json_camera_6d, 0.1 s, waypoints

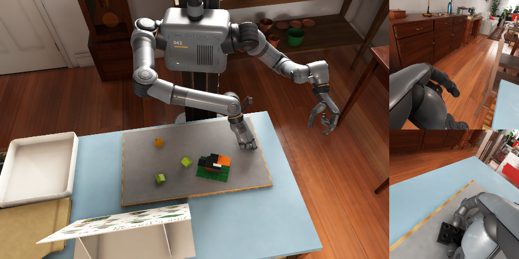R 228 63 1219, 16 53 83, 38 74 -55, 14, tips 17 24 107, 26 67 108, 6 44 71, -13 40 63. L 479 -5 1068, -37 89 27, -80 -46 38, 26, tips 17 -17 123, 26 -76 125, 6 -44 75, -13 -40 67. Base. Camera 1029, -3 -60 -80
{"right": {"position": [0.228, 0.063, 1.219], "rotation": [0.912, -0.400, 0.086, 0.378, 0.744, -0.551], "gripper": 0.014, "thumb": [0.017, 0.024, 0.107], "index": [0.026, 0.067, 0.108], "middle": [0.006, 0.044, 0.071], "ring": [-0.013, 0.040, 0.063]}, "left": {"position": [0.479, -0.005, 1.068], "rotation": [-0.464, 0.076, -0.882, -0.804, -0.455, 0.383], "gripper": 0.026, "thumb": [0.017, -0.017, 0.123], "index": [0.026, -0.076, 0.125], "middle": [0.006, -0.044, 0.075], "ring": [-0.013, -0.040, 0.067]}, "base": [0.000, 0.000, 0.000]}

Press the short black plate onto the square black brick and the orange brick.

{"right": {"position": [0.228, 0.064, 1.219], "rotation": [0.914, -0.397, 0.086, 0.376, 0.747, -0.549], "gripper": 0.000, "thumb": [0.018, 0.029, 0.106], "index": [0.025, 0.061, 0.106], "middle": [0.006, 0.044, 0.069], "ring": [-0.013, 0.040, 0.061]}, "left": {"position": [0.479, -0.005, 1.069], "rotation": [-0.464, 0.077, -0.882, -0.804, -0.455, 0.383], "gripper": 0.027, "thumb": [0.017, -0.017, 0.123], "index": [0.026, -0.076, 0.125], "middle": [0.006, -0.044, 0.074], "ring": [-0.013, -0.040, 0.067]}, "base": [0.000, 0.000, 0.000]}
